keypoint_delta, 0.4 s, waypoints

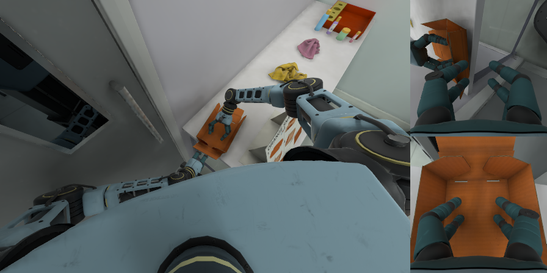R 67 689 322, -32 77 -55, -86 0 51, 57, tips 18 -37 131, 19 37 131, -19 36 131, -19 -36 131. L -20 658 168, 33 74 58, -37 67 -65, 35, tips 19 25 131, 19 -26 131, -19 -25 131, -19 26 131. Base. Head -17 66. Camera 717, 0 91 41, 100 0 0

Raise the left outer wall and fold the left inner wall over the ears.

R499512496502496497501498497t500500500i500500500m500510501r500489501 L525481546499504496502499503t500500500i500500500m500500500r500500501 B500500500 E501499
